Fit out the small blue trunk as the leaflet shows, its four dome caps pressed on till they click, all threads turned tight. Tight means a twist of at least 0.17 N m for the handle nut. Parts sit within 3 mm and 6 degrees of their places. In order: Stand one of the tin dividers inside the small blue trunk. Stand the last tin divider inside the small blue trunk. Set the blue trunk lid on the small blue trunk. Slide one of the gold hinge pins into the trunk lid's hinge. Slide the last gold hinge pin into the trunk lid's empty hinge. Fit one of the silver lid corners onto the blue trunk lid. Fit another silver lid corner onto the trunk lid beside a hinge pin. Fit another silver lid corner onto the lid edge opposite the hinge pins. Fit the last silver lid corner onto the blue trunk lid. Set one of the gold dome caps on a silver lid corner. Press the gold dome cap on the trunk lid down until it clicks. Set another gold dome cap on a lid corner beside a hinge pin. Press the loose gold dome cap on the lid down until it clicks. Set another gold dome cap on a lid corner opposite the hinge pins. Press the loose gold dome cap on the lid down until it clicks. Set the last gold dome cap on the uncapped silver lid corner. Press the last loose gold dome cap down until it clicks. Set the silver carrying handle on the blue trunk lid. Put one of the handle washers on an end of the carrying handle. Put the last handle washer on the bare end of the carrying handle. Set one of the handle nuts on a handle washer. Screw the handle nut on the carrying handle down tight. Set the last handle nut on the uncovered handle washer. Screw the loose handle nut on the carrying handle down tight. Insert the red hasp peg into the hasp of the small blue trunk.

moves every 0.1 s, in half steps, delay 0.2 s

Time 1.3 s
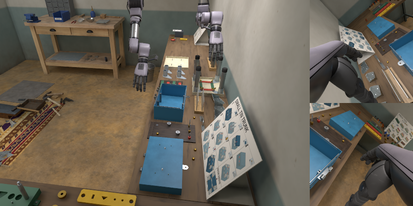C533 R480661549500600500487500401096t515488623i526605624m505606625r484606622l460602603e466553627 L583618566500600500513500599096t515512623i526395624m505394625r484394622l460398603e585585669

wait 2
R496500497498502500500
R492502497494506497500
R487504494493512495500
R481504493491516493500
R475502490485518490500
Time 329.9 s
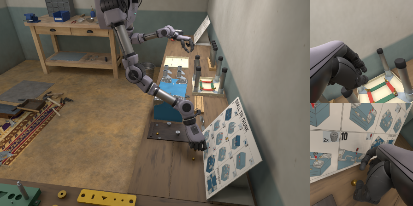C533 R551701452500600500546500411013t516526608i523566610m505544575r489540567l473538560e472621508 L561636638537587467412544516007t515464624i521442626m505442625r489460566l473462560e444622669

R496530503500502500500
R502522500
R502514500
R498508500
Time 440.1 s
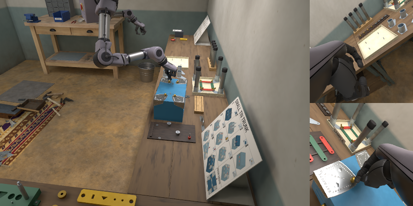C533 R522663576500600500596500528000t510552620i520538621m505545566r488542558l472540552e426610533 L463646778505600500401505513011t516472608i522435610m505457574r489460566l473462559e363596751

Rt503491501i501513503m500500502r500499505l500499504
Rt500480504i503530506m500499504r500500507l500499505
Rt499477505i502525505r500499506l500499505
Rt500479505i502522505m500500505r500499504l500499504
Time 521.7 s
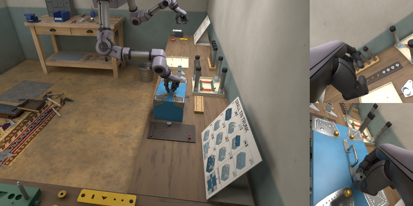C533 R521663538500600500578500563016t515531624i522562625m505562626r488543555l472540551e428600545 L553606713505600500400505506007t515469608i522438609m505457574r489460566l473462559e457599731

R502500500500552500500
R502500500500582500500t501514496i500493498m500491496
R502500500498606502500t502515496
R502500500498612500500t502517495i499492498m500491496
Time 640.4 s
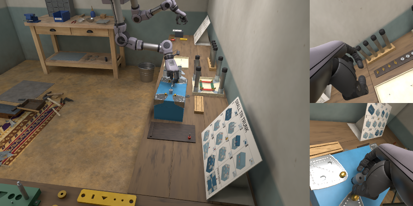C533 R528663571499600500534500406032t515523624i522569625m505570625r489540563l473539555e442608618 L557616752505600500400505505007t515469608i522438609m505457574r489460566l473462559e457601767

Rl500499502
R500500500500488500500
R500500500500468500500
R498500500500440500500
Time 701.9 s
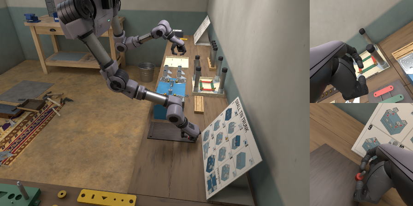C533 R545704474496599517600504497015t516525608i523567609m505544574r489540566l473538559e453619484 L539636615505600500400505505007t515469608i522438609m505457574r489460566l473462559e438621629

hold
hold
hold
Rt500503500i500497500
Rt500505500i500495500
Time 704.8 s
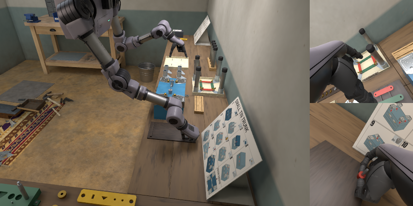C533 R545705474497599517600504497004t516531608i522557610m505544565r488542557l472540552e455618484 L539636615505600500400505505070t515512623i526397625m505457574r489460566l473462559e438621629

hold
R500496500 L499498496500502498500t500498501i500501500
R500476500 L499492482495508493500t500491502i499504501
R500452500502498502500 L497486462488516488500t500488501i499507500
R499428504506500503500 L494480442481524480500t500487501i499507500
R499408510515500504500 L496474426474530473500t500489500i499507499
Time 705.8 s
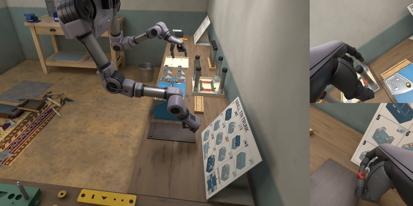C533 R545683478492594532600510497004t516531608i522557610m505544565r488542557l472540552e448622483 L538629595525594476409531527043t515492625i524411626m505457574r489460566l473462559e430621630

R496418541555498517500 L497472420472534470500t500491500i499511500
R496418545557500516500 L499472419472534470500t500493500i499511500
R496420545555500517500 L499472419472534472500t500497500i500504500
R496420543555500517500 L499474419472534472500t500494498i499509498m500500499r500500499l500500499
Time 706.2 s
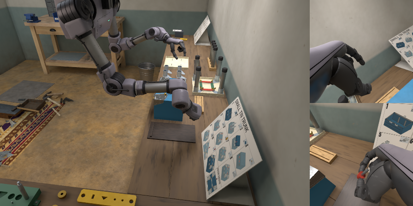C533 R543664489482574565598521504004t516531608i522557610m505544565r488542557l472540552e450620476 L538622577535580451428556540025t515480625i523424626m505457574r489460566l473462559e429623626

R496418543555500517500 L501474419472534470500t500500499i500503500m500499500r500500501l500501500
R496420545555500517500 L501474419473534469500t500498500i500503500
R496422547555500517500 L501474419474534471500t501492499i500508498m500500499r500500499l500500499
R496420547555500517500 L500472417472536470500t500501501i500501500m500500501r500500499l500499500
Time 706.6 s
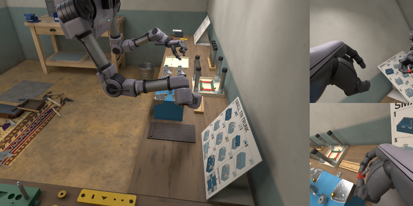C533 R542646500475541588595529513004t515531608i522557610m505544565r488542557l472540552e451619472 L538616558535560428453578541017t515476624i522431625m505456574r489460566l473463559e435625619

R495422547555502515500 L500474417472536470500t500499500i500501500m500500501
R495422549555502517500 L503474421474534471500t499503501i500496502m500500501r500500501l500500501
R493422551555500517500 L503478433479528477500t500501500
R495424549553500515500 L501482451485522482500i500498500
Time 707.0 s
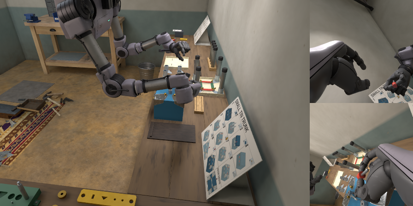C533 R540627510473501596591532525004t515531608i522557610m505544565r488542557l472540552e449620473 L538610540526537411481593533014t515474624i522434625m505456574r489460565l473462559e447626606

R495440539542500512500 L501490476493512491500
R496458527532500510500
R498478514
R501494504506500501500
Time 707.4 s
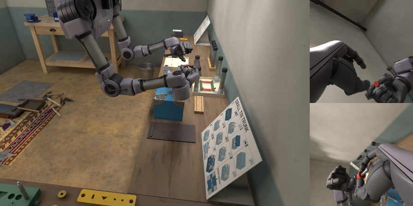C533 R539611520475465590588531536004t515531608i522557610m505544565r488542557l472540552e447622478 L538606531517526405495597525016t515475624i522432625m505456574r489460566l473462560e453625600

R502498500
hold
hold
hold
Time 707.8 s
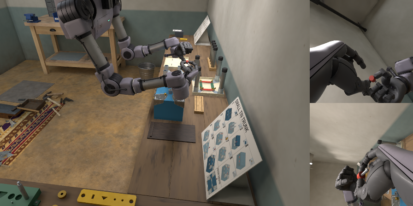C533 R539609521475460588588530538004t515531608i522557610m505544565r488542557l472540552e447622479 L538606531517526405495597525016t515475624i522432625m505456574r489460566l473462560e453625600

L500500498
hold
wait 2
L504502483
L508504469502498500500
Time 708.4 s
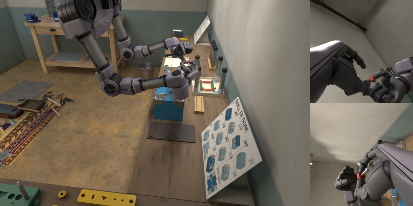C533 R539609521475460588588530538004t515531608i522557610m505544565r488542557l472540552e447622479 L538606531517526405495597525016t515475624i522432625m505456574r489460566l473462560e453625600

L507506465
L506506471502500500500
L505508475502500500500
L505508475
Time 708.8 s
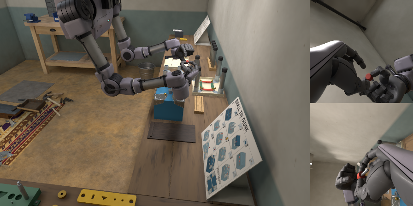C533 R539609521475460588588530538004t515531608i522557610m505544565r488542557l472540552e447622479 L539608524518527405495596526016t515475624i522432625m505456574r489460566l473462560e454625593

hold
L501500496
hold
hold
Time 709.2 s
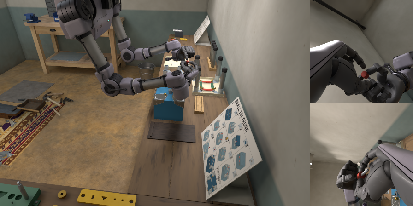C533 R539609521475460588588530538004t515531608i522557610m505544565r488542557l472540552e447622479 L540609521518527405495596527016t515475624i522432625m505456574r489460566l473462560e454624589

L502500500
hold
L502500500
hold
hold
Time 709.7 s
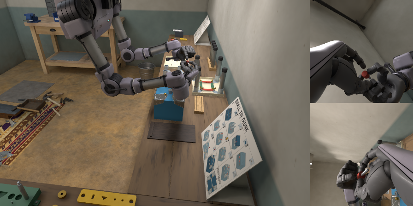C533 R539609521475460588588530538004t515531608i522557610m505544565r488542557l472540552e447622479 L540609521518527406495596527016t515475624i522432625m505456574r489460566l473462560e455624589

Lt500498500i500501500
Lt500495500i500504500
hold
Lt500496500i500504500
Lt500496500i500504500
Li500504500
Lt500497500i500505500
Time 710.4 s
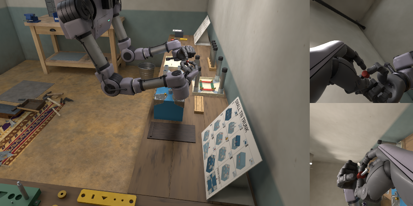C533 R539609521475460588588530538004t515531608i522557610m505544565r488542557l472540552e447622479 L540609521518527405495596527009t515470624i522436625m505456574r489460566l473462560e455624589

Lt500496500i500505500
Lt500498500i500501500
Lt501497499i500504499m500500499r500500499
Lt501492498i499508497m500500497r500500497l500500498
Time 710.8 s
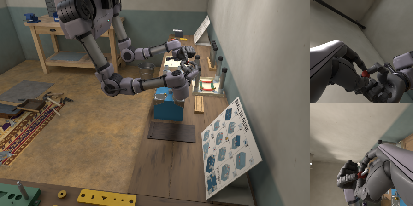C533 R539609521475460588588530538004t515531608i522557610m505544565r488542557l472540552e447622479 L540609521518527405495596527004t515467625i522440626m505456574r489460566l473462560e455624589

Lt501489496i499511495
Li499511496m500500497r500500497l500500497
Lt501489496i499511496m500500497r500500497
Lt502489497m500500497l500500498
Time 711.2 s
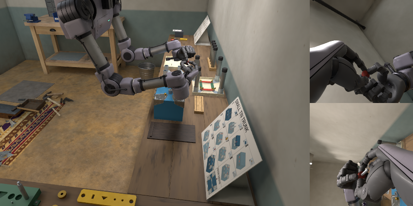C533 R539609521475460588588530538004t515531608i522557610m505544565r488542557l472540552e447622479 L540609521518527405495596527002t514466624i521441625m505456571r489460563l473462557e455624589

Lm500500497r500500497l500500498
Lm500500497l500500498
Rt501503499i500497498 Lm500500497r500499497l500500498
Rt500501500i500499500
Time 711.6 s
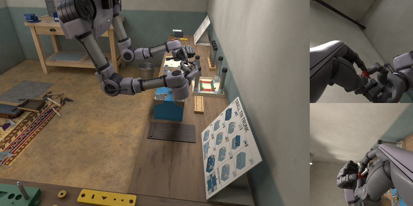C533 R539609521475460588588530538004t515531608i522557610m505544565r488542557l472540552e447622479 L540609521518527405495596527002t514466624i521441625m505456567r489460560l473462555e455624589

Rt500499500i500501500 Lm500500497r500499498l500499498
hold
Rt500499500i500501500 Lm500499498r500499498l500499498
Rt500499500i500501500
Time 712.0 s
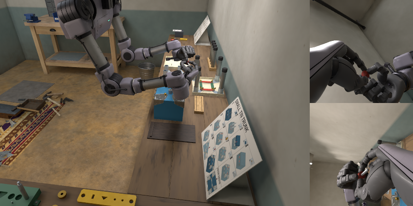C533 R539609521475460588588530538006t515530609i522559610m505544565r488542557l472540552e447622479 L540609521518527406495596527002t514466624i521441625m505456564r488458557l473461553e455624589

Rt500497500i500503500
Rt501494500i501508500m500500503r500499503l500499502 Lr500499500l500499499
Rm500499506r500499505l500499504
Rt500498500m500500506r500499506l500498505
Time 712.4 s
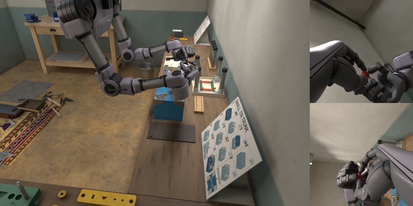C533 R539609521475460588588530538011t515527609i522562610m505544566r488541558l472539552e447622479 L540609521518527406495596527003t514466624i521441625m505455563r488457556l472461551e455624589

Rm500500505r500499505l500499505
Rm500500503
Rm500500502r500500502l500500502
hold
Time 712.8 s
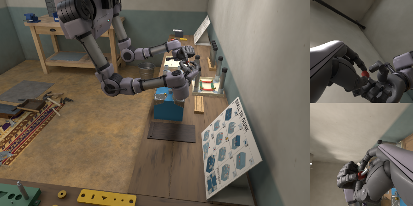C533 R539609521475460588588530538015t515525609i523567610m505543573r489540565l473538558e447622479 L540609521518527406495596527003t514466624i521441625m505455563r488457556l472460551e455624589

Rm500500501r500500501
R501502496
R507512475 L499498506
R513522452 L497496510
R514524441498502500500 L498496512502500500500
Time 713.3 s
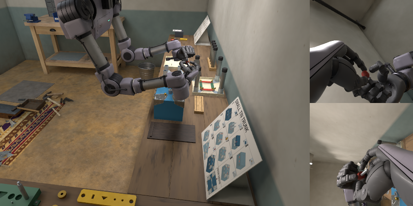C533 R540611519475460588587530538015t515525609i523567610m505543574r489540566l473538559e448621477 L540608521518527406495596527003t514466624i521441625m505455563r488457556l472460551e455624590

R512524440494502499500 L500504516506500501500
R499518436477502495500 L508530525525502505500
R484508430460502491500 L519554532542506508500
R476502429450504489500 L523564535548506511500
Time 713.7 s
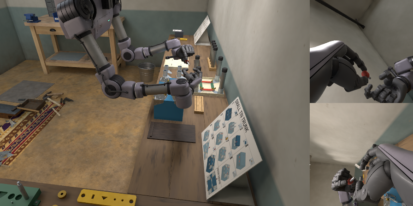C533 R542616505476468592588531535015t515525609i523567610m505543574r489540566l473538559e450619466 L540611525517536408494593535003t514466624i521441625m505455563r488457556l472460551e455624593

R472502429446504489500 L525568535550506511500
R470504431446504489500 L523566533550506511500t504489497
R472502429444504488500 L523568533552506511500
R472502433446504489500 L523566531552506509500
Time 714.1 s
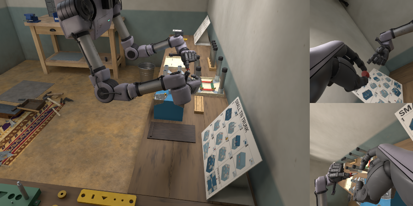C533 R536618490478508597592535518015t515525609i523567610m505543574r489540566l473538559e443617454 L545627533508567426489574566003t514466624i521441625m505455563r488457556l472460551e462622595

R470502433446504489500 L525568533552506511500
R470504433446502489500 L525570533552506511500
R473504435446502489500 L523570531552506509500
R473504437446504489500 L522568529552506509500
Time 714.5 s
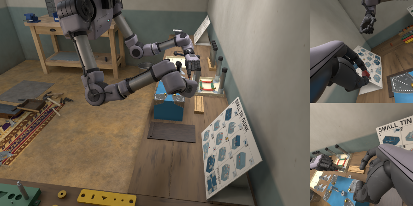C533 R530620475483548586595531501015t515525609i523567610m505543574r489540566l473538559e437615445 L550643542499590456488543589003t515466624i521441625m505455563r488457556l472460551e471618590

R471506435446504487500 L522570529552506509500
R471506437446502489500 L515566524544504508500
R471506437446502489500 L508562517531504506500
R469508438446504489500 L499556510518502501500
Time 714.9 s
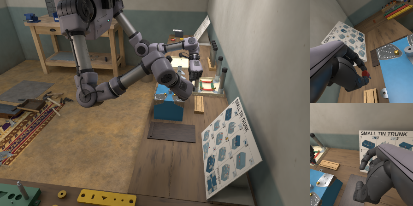C533 R524622460491579560597520488015t515525609i523567610m505543574r489540566l473538559e430614440 L554658549491599490490509599003t515466624i521441625m505455563r488457556l472460551e479611582

R469510440446504489500 L493546505508500499500
R469510440444504490500 L492530503
R472510443448504491500
R479510454458502492500
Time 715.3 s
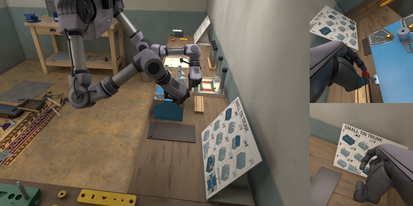C533 R518624444500597523598505479015t515525609i523567610m505543574r489540566l473538559e422616440 L553668551489599498491501600003t515466624i521441625m505455563r488457556l472460551e480610581

R483508466467502495500 L500500498
R492506483483502496500
hold
R500500498498500500500
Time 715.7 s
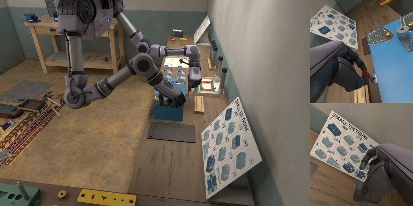C533 R515626436505600500597495478015t515525609i523567610m505543574r489540566l473538559e417618444 L553668551490599499491501600003t515466624i521441625m505455563r488457556l472460551e480611581

R500500500
hold
hold
hold
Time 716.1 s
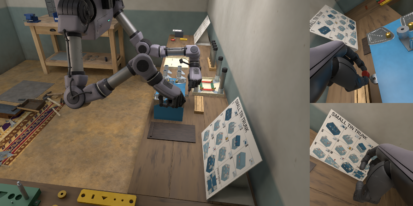C533 R515626436505600499597495478015t515525609i523567610m505543574r489540566l473538559e417618444 L553668551490599499491501600003t515466624i521441625m505455563r488457556l472460551e480611581

L492502499502500502500
L486506500504500501500
L490510499t501489497
L496510501
L500508500
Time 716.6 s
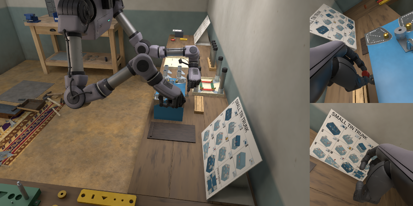C533 R514626436505600499597495478015t515525609i523567610m505543574r489540566l473538559e417618444 L551670551489599500491499600003t515466624i521441625m505455563r488457556l472460551e478612580

L500508500
L500506500
L500506500
L500504500
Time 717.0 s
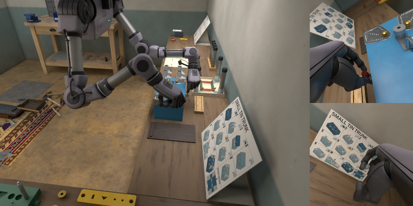C533 R515626436505600499597495478015t515525609i523567610m505543574r489540566l473538559e417618444 L551671551489599500491499600002t514466624i521441625m505455563r488457556l472460551e479611580

hold
hold
L500510500t504489497
L500518500
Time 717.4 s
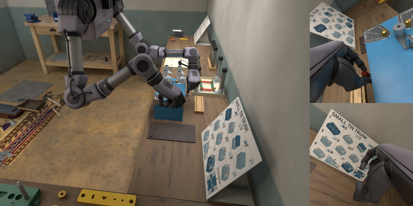C533 R515626436505600499597495478015t515525609i523567610m505543574r489540566l473538559e417618444 L551672551489599500491499600002t514466624i521441625m505455563r488457556l472460551e479611580

L500520500
L500518500
L500514500
L500510500
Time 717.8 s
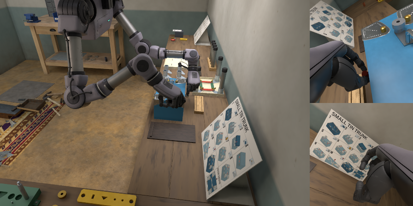C533 R515626436505600499597495478015t515525609i523567610m505543574r489540566l473538559e417618444 L551676551489599500491499600003t515466624i521441625m505455563r488457556l472460551e480611580

hold
hold
hold
Lt501492497i499509497
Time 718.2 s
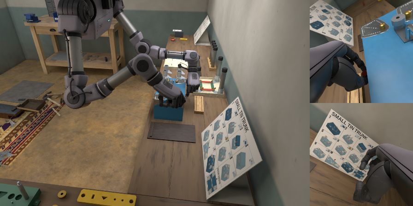C533 R515626436505600499597495478015t515525609i523567610m505543574r489540566l473538559e417618444 L551677551489599500491499600003t515466624i521441625m505455563r488457556l472460551e480611580

Lt501497499i500503499
Lt500501500i500499500
hold
Lt500501500i500499500
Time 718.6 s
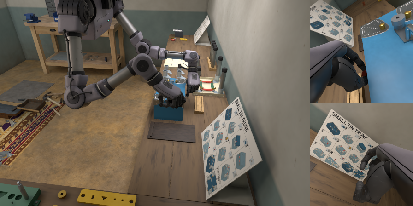C533 R515626436505600499597495478015t515525609i523567610m505543574r489540566l473538559e417618444 L551677551489599500491499600005t515468624i522440625m505455563r488457556l472460551e480611580

Li500499500
Lt500503500i500497500
Lt501505500i501495500m500501503r500501503l500501502
Lm500501507r500502506l501502505
Lt500503500m500502507r500503507l501502505
Lm500500506r500502506l500501505
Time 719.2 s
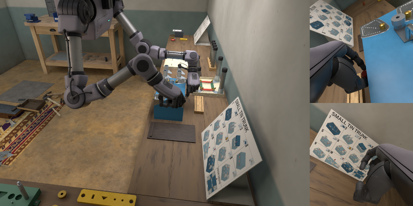C533 R515626436505600499597495478015t515525609i523567610m505543574r489540566l473538559e417618444 L551677551489599500491499600012t515472624i522435625m505456566r488458559l473461553e480611580

Lm500500504r500501504l500500504
Lm500500503l500500503
Lm500500502
Lr500500501l500500501
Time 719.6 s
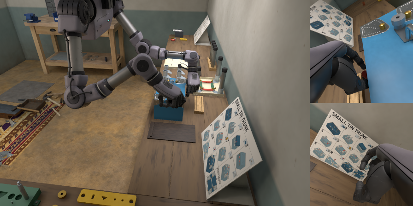C533 R515626436505600499597495478015t515525609i523567610m505543574r489540566l473538559e417618444 L551677551489599500491499600013t515473624i522434625m505457573r489460565l473462559e480611580

L500498500t500502500i500498500
L500484500t500506500i501494500
L502464500t500509500i501491500
L508440501500498500500t500510500i501490500
L511426507500494500500t500511500i501490500
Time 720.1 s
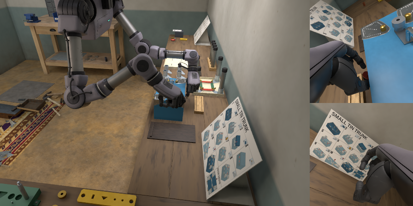C533 R515626436505600499597495478015t515525609i523567610m505543574r489540566l473538559e417618444 L551673551490599500491499600021t515479624i523428625m505457574r489460566l473462559e479611580

L504430530502480500500t500510500i501490500
L494444555502464498500
L484452571500456498500
L481454579499450496500
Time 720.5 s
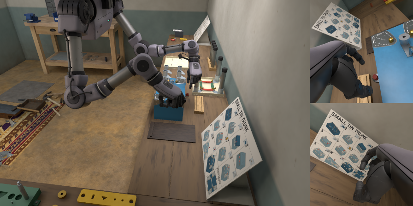C533 R515626436505600499597495478015t515525609i523567610m505543574r489540566l473538559e417618444 L552659557491600500476498597039t515490624i524416626m505457574r489460566l473462559e474615583

L481456581501448496500
L481458581501448496500
L481456581501448496500
L481456579501450496500
